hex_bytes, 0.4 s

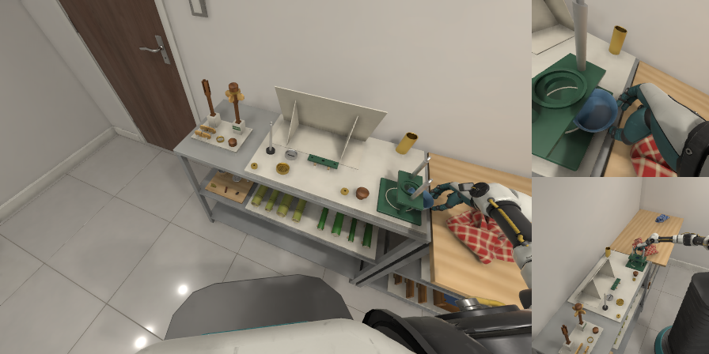R 614 651 383, -25 96 11, 40 0 92, 42, tips 15 19 124, 24 76 125, 6 75 125, -10 40 66, -22 39 60. Base. Camera 705, 0 79 61, 100 0 0

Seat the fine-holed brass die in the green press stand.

8F87D38487FA9197F9912800800800800800800800800800800800800800800800800800800
